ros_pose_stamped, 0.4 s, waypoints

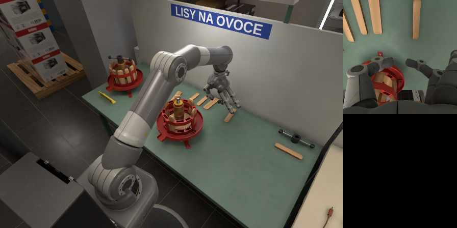R 747 -87 155, -3 1 -100, -25 -97 0, 28, tips 0 -27 158, 30 125 157, 0 24 160, -30 125 157. Base. Camera -100 -361 926, 59 41 -70, 51 -86 -7
pose: {position: {x: 0.7472, y: -0.0870, z: 0.1547}, orientation: {x: -0.992, y: 0.125, z: 0.015, w: 0.001}}
gripper: {position: 0.0279}
thumb: {thumb_x: 0.0000, thumb_y: -0.0270, thumb_z: 0.1578}
index: {index_x: 0.0303, index_y: 0.1248, index_z: 0.1566}
middle: {middle_x: 0.0000, middle_y: 0.0242, middle_z: 0.1602}
ring: {ring_x: -0.0303, ring_y: 0.1248, ring_z: 0.1568}
base: {forward: 0.0000, left: 0.0000, turn_left: 0.000}

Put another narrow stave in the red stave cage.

pose: {position: {x: 0.7582, y: -0.1617, z: 0.0502}, orientation: {x: -0.999, y: 0.052, z: 0.003, w: 0.002}}
gripper: {position: 0.0284}
thumb: {thumb_x: 0.0000, thumb_y: -0.0269, thumb_z: 0.1580}
index: {index_x: 0.0303, index_y: 0.1243, index_z: 0.1564}
middle: {middle_x: 0.0000, middle_y: 0.0248, middle_z: 0.1605}
ring: {ring_x: -0.0303, ring_y: 0.1245, ring_z: 0.1571}
